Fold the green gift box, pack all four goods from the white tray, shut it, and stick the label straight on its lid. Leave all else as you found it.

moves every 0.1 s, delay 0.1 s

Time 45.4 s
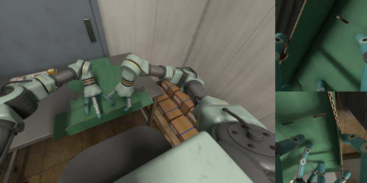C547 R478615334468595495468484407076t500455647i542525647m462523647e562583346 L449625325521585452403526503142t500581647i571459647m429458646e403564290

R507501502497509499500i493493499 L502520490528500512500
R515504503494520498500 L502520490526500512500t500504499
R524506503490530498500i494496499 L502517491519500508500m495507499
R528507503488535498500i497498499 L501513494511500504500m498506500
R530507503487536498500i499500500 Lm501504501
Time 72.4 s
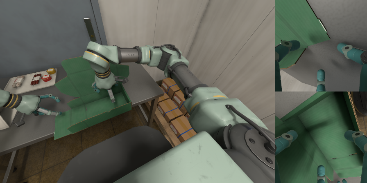C548 R464602341491598519445511417103t500440647i552530647m449529647e536557349 L386623326536587533419547465078t500545647i544475646m461478647e367574236

R501499500 Lt500486497i486508498m517510496
Lt500501500i498501500m501500500
R501499499500500500500 Lt500507501i500500501m493496501
R501499499 L502498500i503498501
L503497501
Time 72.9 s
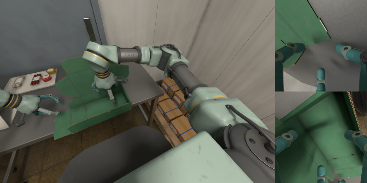C548 R464602341491598519445511417103t500440647i552530647m449529647e536557349 L386623327536587533419547465072t500544647i539478647m463479646e367574236

hold
hold
hold
hold
R500520504499501500500
R498541509497501499500e502522499 L505498499
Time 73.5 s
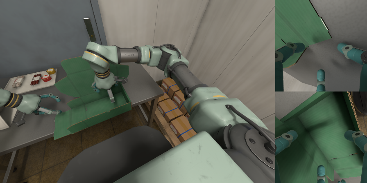C548 R464603341491598519445511417103t500440647i552530647m449529647e536558349 L386623327536587533419547465074t500545647i539477647m461478647e367573237

R496558514494501498500 L523498501500501500500
R495560516492501496500 L544497502
R495553515488501494500 L557497500500502500500
R496545512485501493500 L558497494500501501500
R497536508488500495500 L548498482
